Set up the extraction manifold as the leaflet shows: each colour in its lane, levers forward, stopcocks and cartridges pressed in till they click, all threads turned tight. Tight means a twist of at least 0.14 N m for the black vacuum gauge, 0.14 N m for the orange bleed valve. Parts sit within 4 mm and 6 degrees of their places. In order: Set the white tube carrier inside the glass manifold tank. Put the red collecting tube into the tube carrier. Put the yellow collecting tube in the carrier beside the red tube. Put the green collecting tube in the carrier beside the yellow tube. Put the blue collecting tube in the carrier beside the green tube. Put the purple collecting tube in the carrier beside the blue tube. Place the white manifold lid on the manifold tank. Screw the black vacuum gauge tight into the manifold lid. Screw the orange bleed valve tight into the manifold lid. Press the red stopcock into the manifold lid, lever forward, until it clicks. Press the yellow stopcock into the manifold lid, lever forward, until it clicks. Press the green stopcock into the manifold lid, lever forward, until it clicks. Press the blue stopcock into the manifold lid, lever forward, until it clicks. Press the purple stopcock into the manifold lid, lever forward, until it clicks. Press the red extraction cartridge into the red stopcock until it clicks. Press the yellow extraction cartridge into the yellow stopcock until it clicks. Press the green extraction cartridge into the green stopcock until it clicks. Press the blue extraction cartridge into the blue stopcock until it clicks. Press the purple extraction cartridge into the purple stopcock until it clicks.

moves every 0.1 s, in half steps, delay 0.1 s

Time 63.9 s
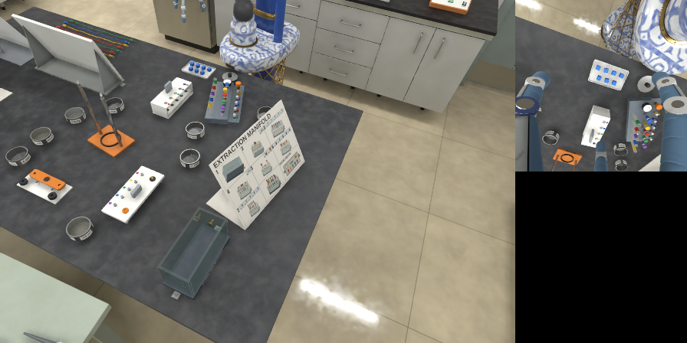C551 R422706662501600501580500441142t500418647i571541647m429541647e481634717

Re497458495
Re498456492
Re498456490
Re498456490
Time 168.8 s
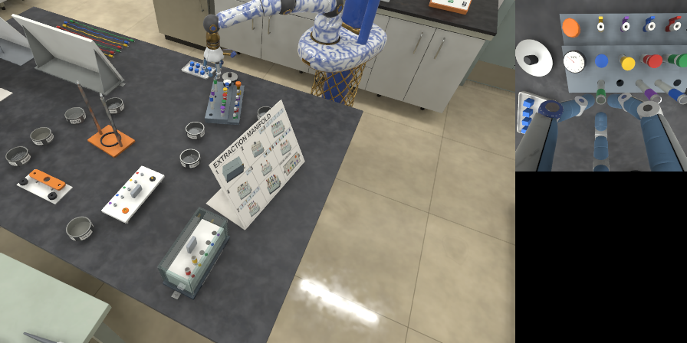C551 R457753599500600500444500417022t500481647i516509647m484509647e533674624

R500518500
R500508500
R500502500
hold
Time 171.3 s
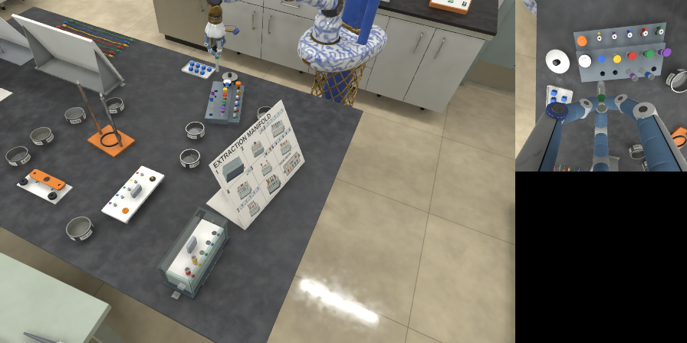C551 R462719600499600500434499424010t500488646i512507646m489506646e541656627

hold
hold
hold
hold
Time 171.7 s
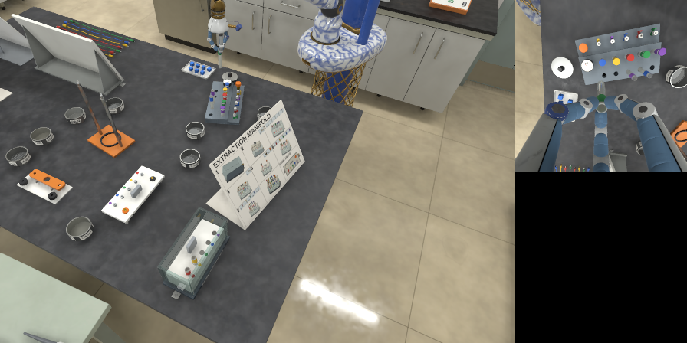C551 R463717601499600499431499427010t500488646i512507646m489506646e541655627

B498503500
B495508499
B493512499
B490515499
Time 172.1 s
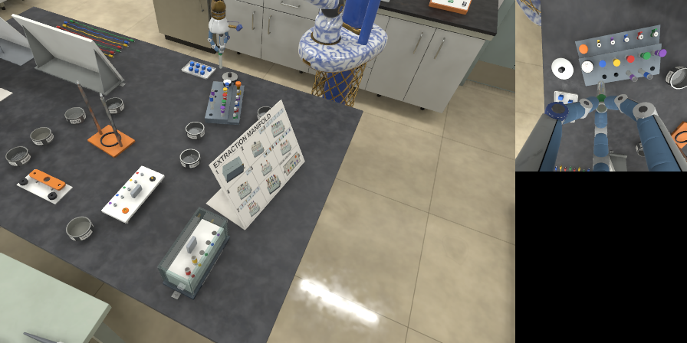C551 R466718600500600500431499428010t500488646i512507646m489506646e544655626

B488518499
B486522498
B483526498
B481529498
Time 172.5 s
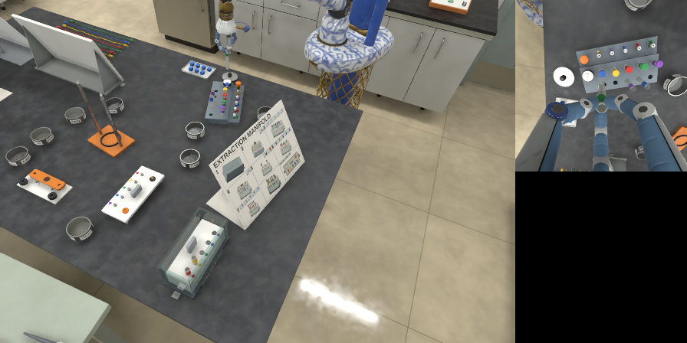C551 R475718598500600500431499428010t500488646i512507646m489506646e555655623

B480532498
Ri483490490m516493491 B478534498
B476536497
B475538497
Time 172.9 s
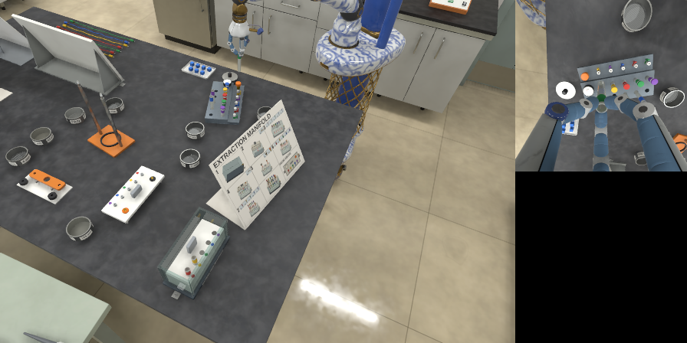C551 R490718593500600500430499428010t500488646i512507646m489507646e571655618

R500498500 B474540497
B474542497
B473542497
B473542497
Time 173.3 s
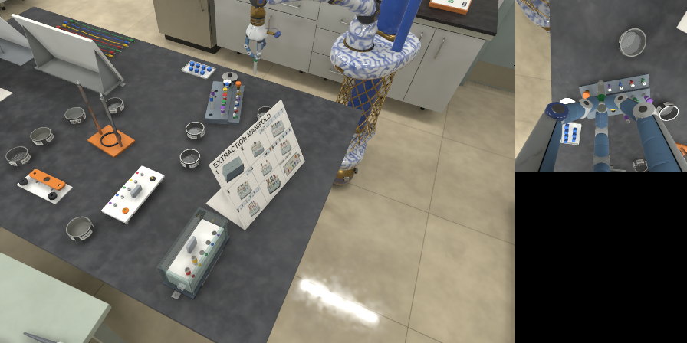C551 R509717588500600500430499429010t500488646i512507646m490507646e590655612

B473542497
B473543497
B473542498
B474540498
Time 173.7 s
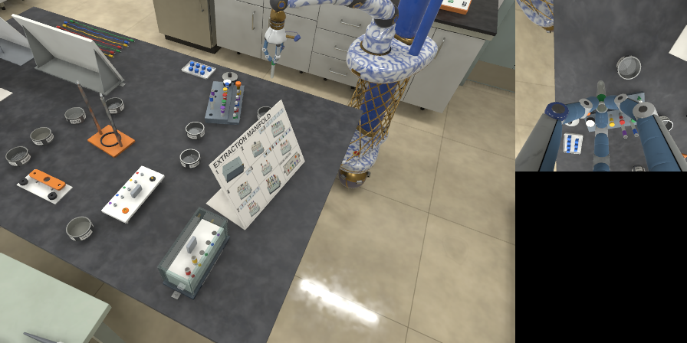C551 R529717583500600500429499430010t500488646i512507646m490507646e610655606

B475539497
B476537497
Rt501512494m514492491 B477535497
B479533498
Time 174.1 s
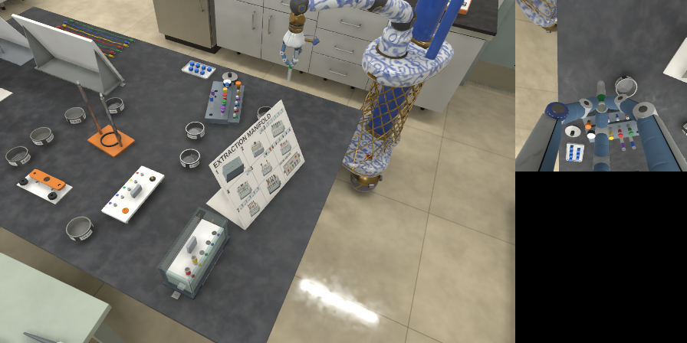C551 R547717577500600500429499430010t500488646i512507646m490507646e628655600

B481530498
B483527498
Rt501512494i482491489 B485524498
B487520499
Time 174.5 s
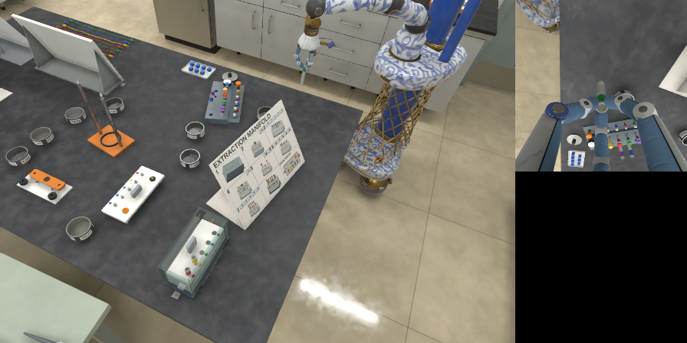C551 R561717573500600500428499431010t500488646i512507646m489507646e641655595

B489516499
B491513499
B494509499
B497505500
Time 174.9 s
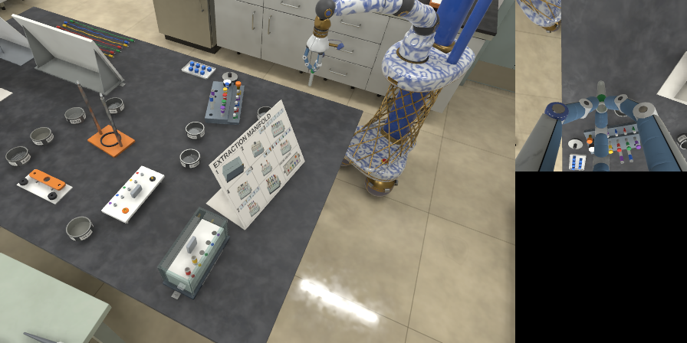C551 R568717571500600500428499431010t500488646i512507646m489507646e647655593

B500503500
B503506500
B507513500
B511521499
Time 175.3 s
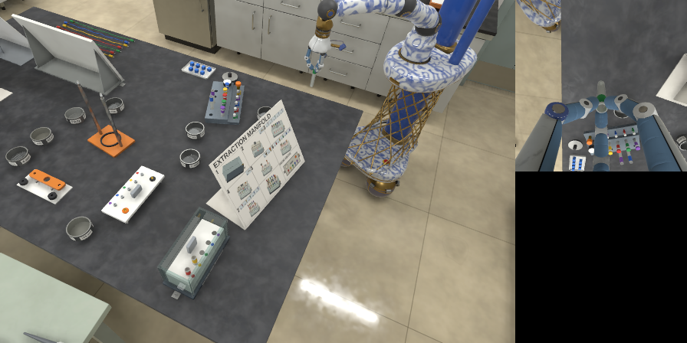C551 R569717569500600499428499431010t500488646i512507646m489507646e648655590

B515528499
B518534499
B522541499
B525547498
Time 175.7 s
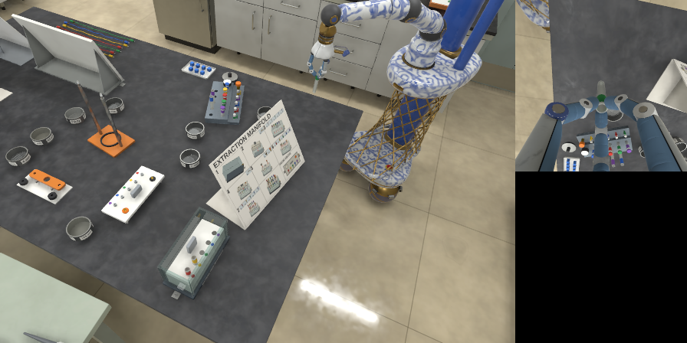C551 R571717555500600499428499431010t500488646i512507646m489507646e651655574

B527551498
B529555498
B531559498
Rt501512494i482490489 B532562498
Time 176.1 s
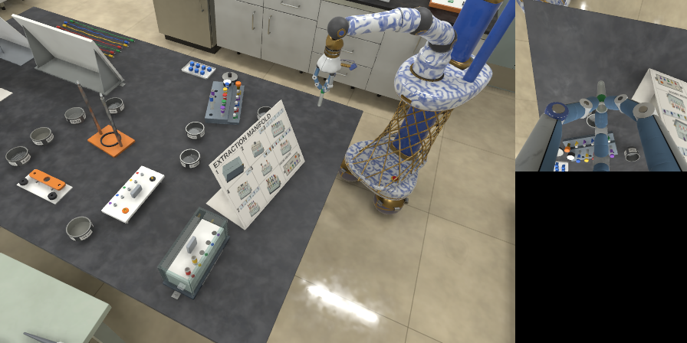C551 R575717531500600499427499431010t500488646i512507646m489507646e655655548

Rt501512494 B533563499
Rt501512494 B533563499
Rt501512494 B533563498
Rt501512494 B532562498
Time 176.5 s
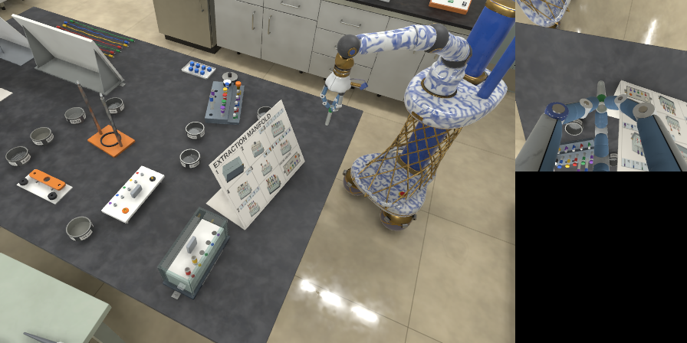C551 R579717501500600500427499432010t500488646i512507646m489507646e659655519

Rt501512494 B531559498
Rt501512494 B529556498
Rt501512494m515492492 B527552498
Rt501512494 B525547499
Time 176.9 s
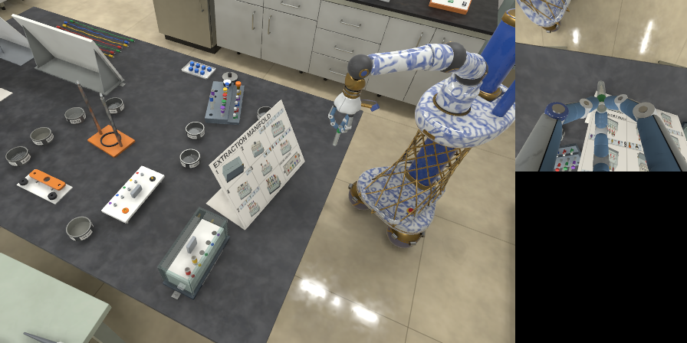C551 R583718474500600500427499432010t500488646i512507646m489507646e663655492

Rt501512494 B522542499
Rt501512494m515492491 B519535499
Rt501511494 B515528499
Rt501511494 B511522499
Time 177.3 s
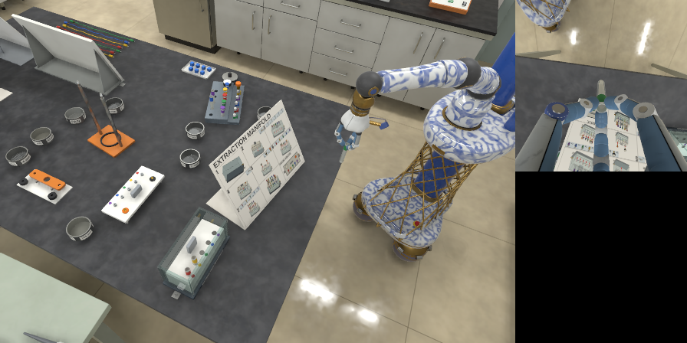C551 R586717455499600500426499432010t500488646i512507646m489507647e665655475

Rt501512494 B507515500
Rt501511494 B504507500
Rt501511494
Rt501511494 B503499500
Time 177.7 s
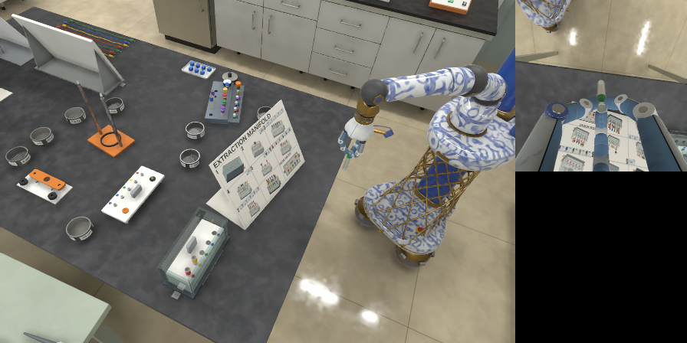C551 R587717450500600500426499432010t500488646i512507646m489507646e666656470

Rt501511494 B506499500
Rt501511494 B510500500
Rt501511494 B512501499
Rt501511494 B515500499
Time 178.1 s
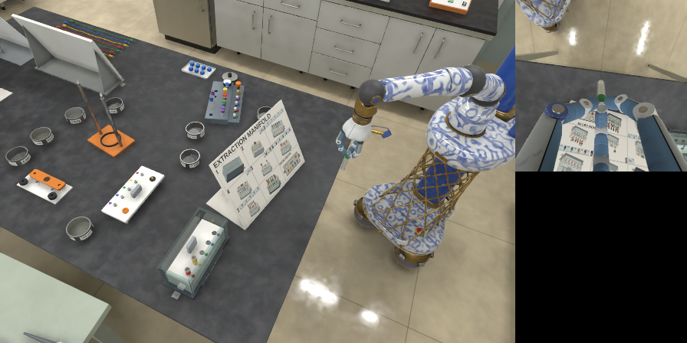C551 R584717448500600500426499432010t500488646i512507646m489507646e663655468

Rt501511494 B518500500
Rt501511494i482490488 B521500500
Rt501511494 B523501499
Rt501511495i482490489 B526501499
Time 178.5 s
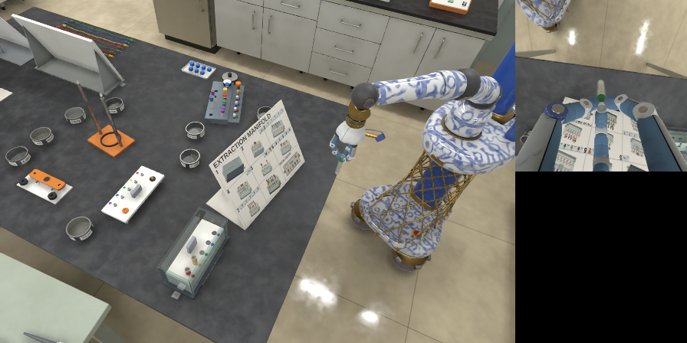C551 R577717443500600500426499433010t500488646i511507646m489507646e656655463

Rt501512494i483490489 B528501499
Rt501512494 B531501499
Rt501512494 B533501499
Rt501512494 B535501499
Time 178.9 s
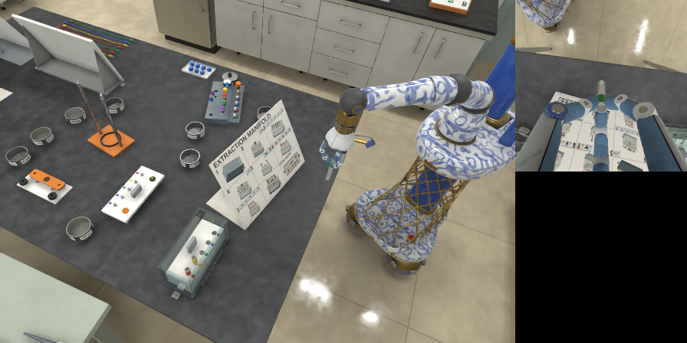C551 R567717436499600500426499433010t500487646i511507646m489506646e645655455

Rt501512494 B536501499
Rt501512494 B538501498
Rt501512494 B540501498
Rt501512494 B541501499
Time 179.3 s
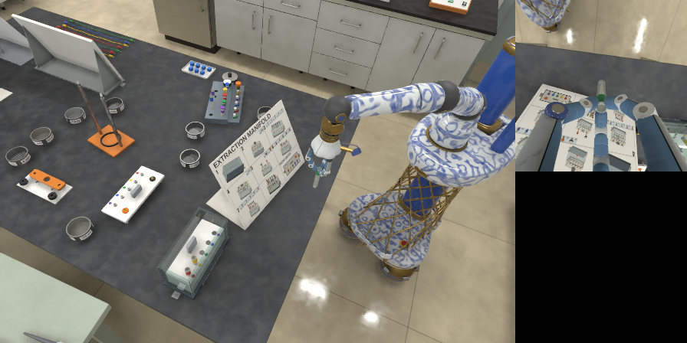C551 R554717427499600500426499433010t500487646i511507646m489506646e632655446

Rt501512494 B542501499
Rt501512494 B543501498
Rt501512494 B544502498
Rt501512494 B545502499
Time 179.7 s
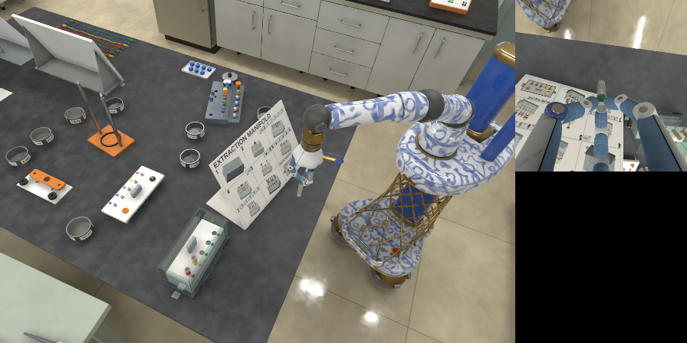C551 R539717417500600500425499434010t500487646i511507646m489506646e617655435

Rt502512494 B545501499
Rt502512494 B545501498
Rt502512494 B545501498
Rt502512494 B545502499
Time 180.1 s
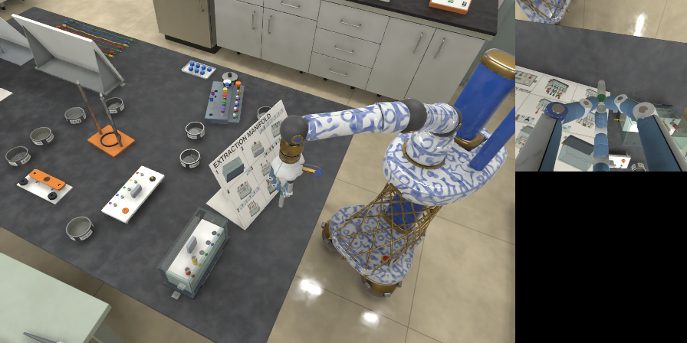C551 R523717406500600500425499434010t500487646i511507646m489506646e601655424

Rt502512494 B544502499
Rt502512494 B543501498
Rt502512494 B543501498
Rt502512494 B542501499
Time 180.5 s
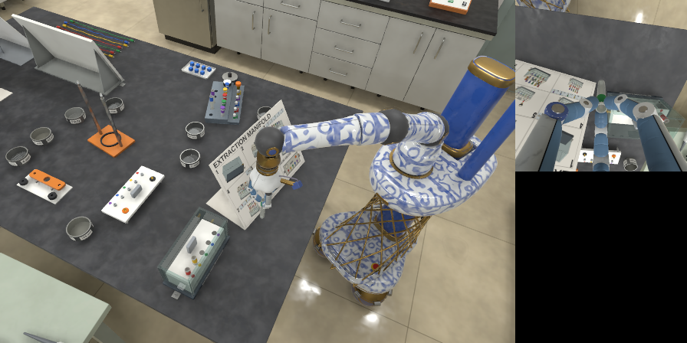C551 R508717395500600500425499434010t500487646i511507646m489506646e586655413

Rt502512494 B541501499
Rt502512494 B539501499
Rt502512494 B537501499
Rt502512494 B535501499
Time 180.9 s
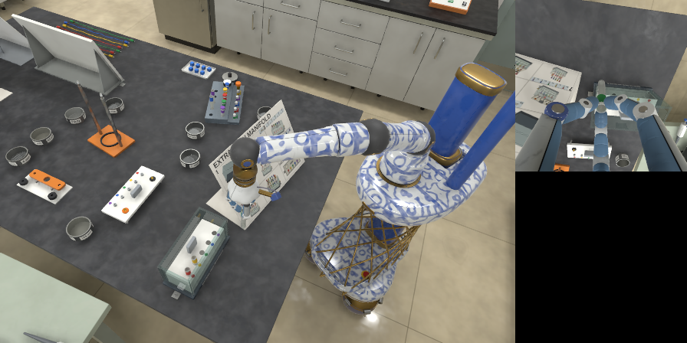C551 R493718386500600500425499434010t500487646i511507646m489506646e572655403

Rt502512494 B534501498
Rt502512494 B532501498
Rt502512494 B530501499
Rt502512494 B527501500
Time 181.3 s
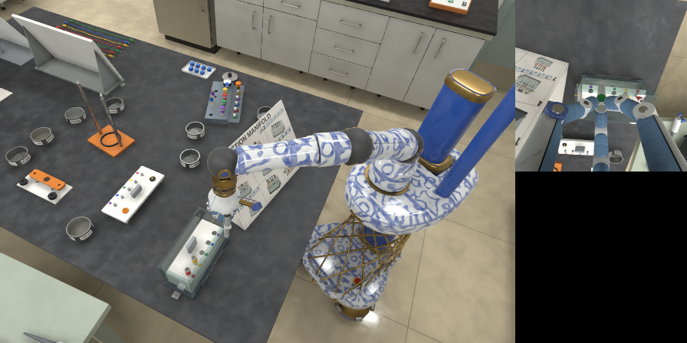C551 R481718378500600500424499435010t500487646i511507646m489506646e560656395

Rt502512494m514493492 B525501499
Rt502512494 B522501499
Rt502512494 B520500499
Rt502512494 B517500500
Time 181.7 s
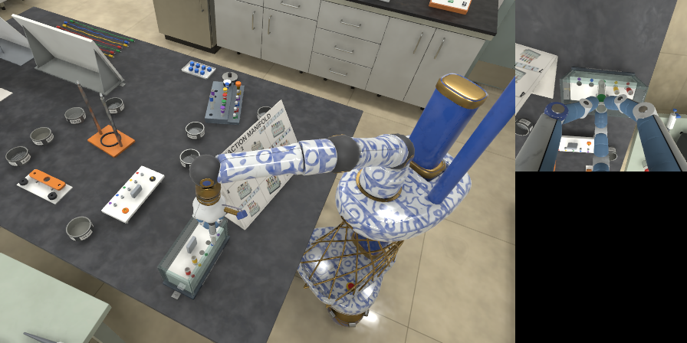C551 R473718372500600500424499435010t500487646i511507646m489506646e552656389

Rt502512494 B514501500
Rt502512494 B511501500
Rt502512494 B508500500
Rt502512494 B505500499
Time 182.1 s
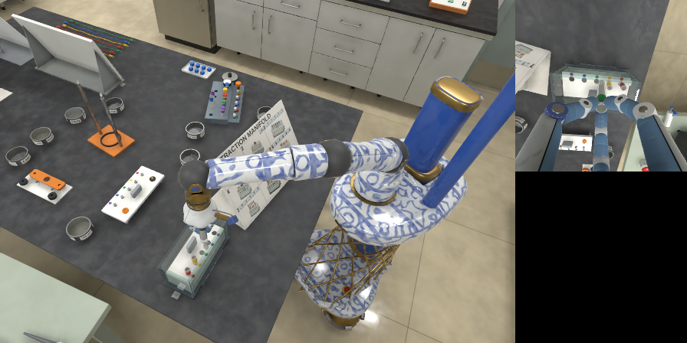C551 R468717368500600500424499435010t500487646i511507646m489506646e548656386

Rt502512494
Rt502512494
Rt502512494
Rt502512494
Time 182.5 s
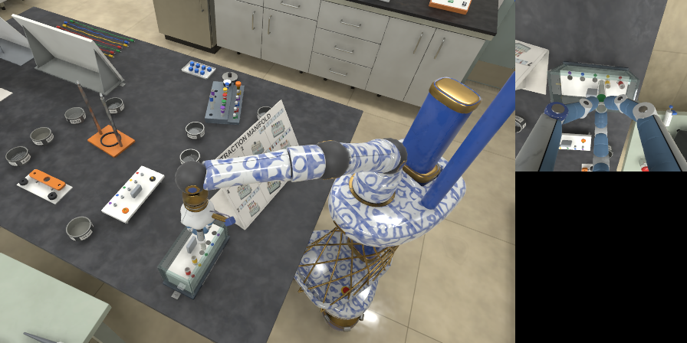C551 R467717368500600500424499435010t500487646i511507646m489506646e547655386

Rt502512494
Rt502512494
Rt502512494
Rt502512494
Rt502512494
Rt502512494i483491490
R498500502t502512494
R493506514500508500500t502512494
R485518528500516500500t502512494i483490489
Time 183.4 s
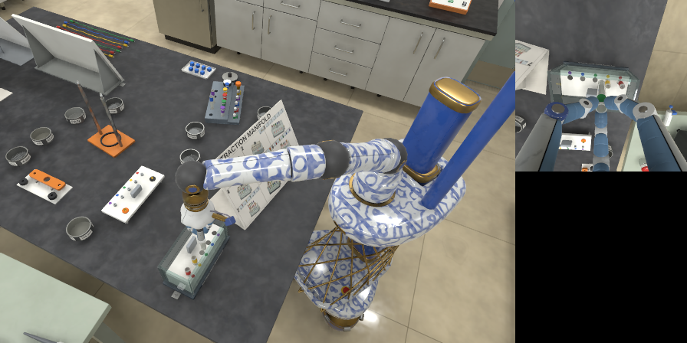C551 R467718369500600500424499436010t500488646i511507646m489506646e547656387

R484548530500516500500t502512494
R488576521500510500500t502512494
R494576509t502512494
R499556504500502500500t502512494
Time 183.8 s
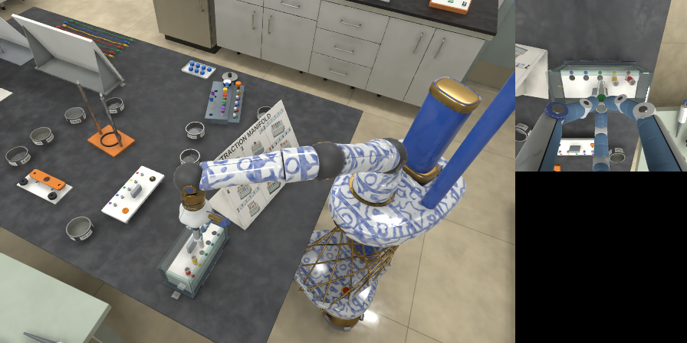C551 R464730374500600500418500443010t500488646i511507646m489506646e545660387

R500532502t502512494
Rt502512494
Rt502512494
Rt502512494
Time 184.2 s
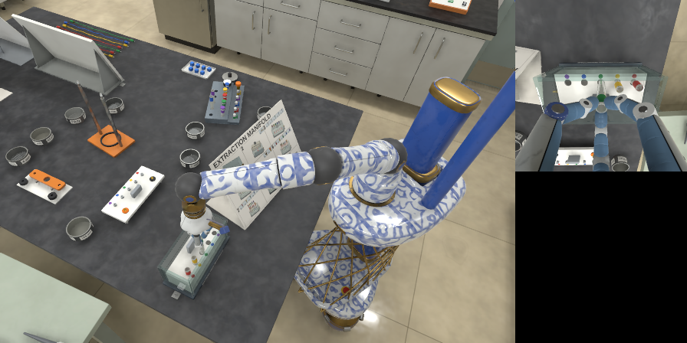C551 R464735374500600500417500444010t500488646i511507646m489506646e544661386

Rt502512494
Rt502512494
R500500500t502511494i484491490
R498504502500500502500t502511495m513493493
R497510505t502511495i485491491
R496514503t502510495
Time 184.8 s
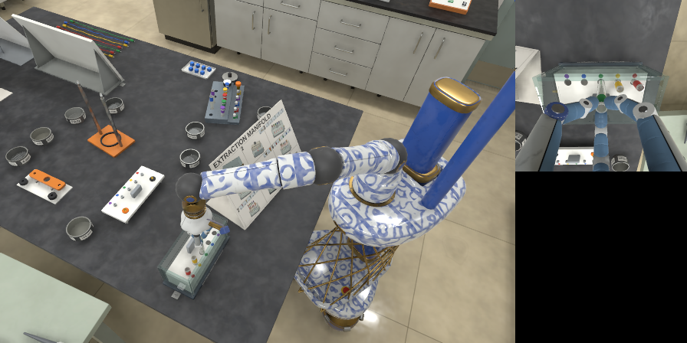C551 R464736375499600500417499444010t500487646i511507646m489506647e544661386

R498520500t502510495i485492491m512494493
R500528500t502510495
R500534500t501510495
R498540500t501510495i486492492
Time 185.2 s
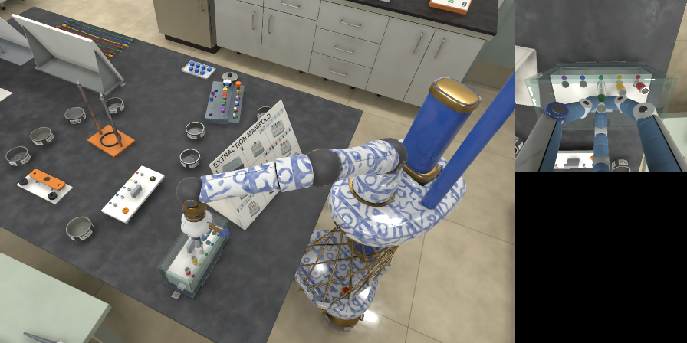C551 R464742375499600500417499444010t500487646i511507646m489506647e544663385

R500538500t501510495
R500532500t501510495
R500526500500500498500t501510495e497518495
R500524500t501510495
